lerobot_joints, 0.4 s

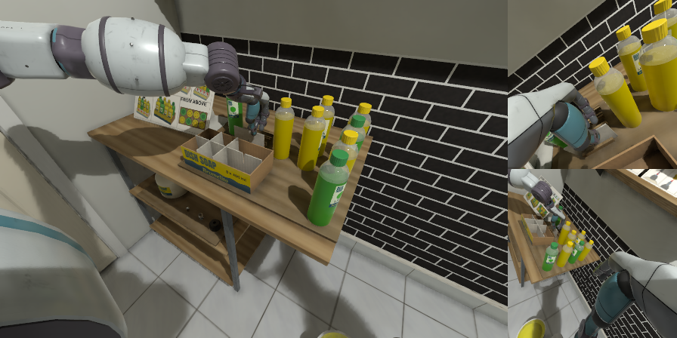R joints 127 58 -51 126 95 -90 30, 576 -158 343, 0 0 -100, 77 64 0, 119, tips 21 -14 152, 30 130 154, 6 130 155. L joints -5 104 37 118 62 -55 58, 718 445 105, 7 2 -100, -99 -15 -7, 14, tips 21 -41 153, 30 -75 154, 6 -75 154. Torso joints 274. Base. Camera 244 55 451, 58 49 -65, 65 -76 0
{"right_j1.pos": 126.6, "right_j2.pos": 57.7, "right_j3.pos": -50.6, "right_j4.pos": 126.2, "right_j5.pos": 95.5, "right_j6.pos": -89.5, "right_j7.pos": 30.2, "right_grip.pos": 100, "right_thumb_x.pos": 21.3, "right_thumb_y.pos": -13.6, "right_thumb_z.pos": 151.9, "right_index_x.pos": 29.9, "right_index_y.pos": 129.6, "right_index_z.pos": 153.6, "right_middle_x.pos": 5.8, "right_middle_y.pos": 130.3, "right_middle_z.pos": 154.5, "left_j1.pos": -4.7, "left_j2.pos": 103.8, "left_j3.pos": 37.0, "left_j4.pos": 117.9, "left_j5.pos": 61.7, "left_j6.pos": -54.9, "left_j7.pos": 58.4, "left_grip.pos": 12, "left_thumb_x.pos": 21.4, "left_thumb_y.pos": -41.0, "left_thumb_z.pos": 153.2, "left_index_x.pos": 30.0, "left_index_y.pos": -74.9, "left_index_z.pos": 154.3, "left_middle_x.pos": 5.8, "left_middle_y.pos": -75.3, "left_middle_z.pos": 154.5, "t1.pos": 274.3, "forward.pos": 0.0, "left.pos": 0.0, "turn_left.pos": 0.0}

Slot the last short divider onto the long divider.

{"right_j1.pos": 126.6, "right_j2.pos": 57.7, "right_j3.pos": -50.6, "right_j4.pos": 126.2, "right_j5.pos": 95.5, "right_j6.pos": -89.5, "right_j7.pos": 30.3, "right_grip.pos": 100, "right_thumb_x.pos": 21.2, "right_thumb_y.pos": -13.5, "right_thumb_z.pos": 151.9, "right_index_x.pos": 30.0, "right_index_y.pos": 129.5, "right_index_z.pos": 153.6, "right_middle_x.pos": 5.7, "right_middle_y.pos": 130.2, "right_middle_z.pos": 154.5, "left_j1.pos": -6.0, "left_j2.pos": 103.8, "left_j3.pos": 36.2, "left_j4.pos": 118.0, "left_j5.pos": 59.7, "left_j6.pos": -53.6, "left_j7.pos": 59.9, "left_grip.pos": 12, "left_thumb_x.pos": 21.5, "left_thumb_y.pos": -40.8, "left_thumb_z.pos": 153.2, "left_index_x.pos": 30.0, "left_index_y.pos": -74.8, "left_index_z.pos": 154.4, "left_middle_x.pos": 5.8, "left_middle_y.pos": -75.3, "left_middle_z.pos": 154.4, "t1.pos": 274.3, "forward.pos": 0.2, "left.pos": 0.0, "turn_left.pos": 0.0}
